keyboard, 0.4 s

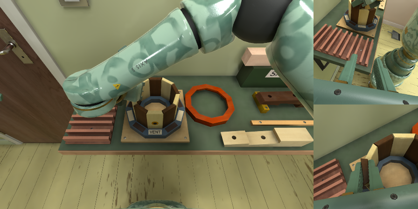R -71 338 323, 23 66 72, 95 0 -30, 12. L -391 275 201, 83 54 11, 13 0 -99, 34. Base. Head 0 54. Camera 473, 0 81 59, 100 0 0

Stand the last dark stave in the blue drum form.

R> d1 f19 s1 x12
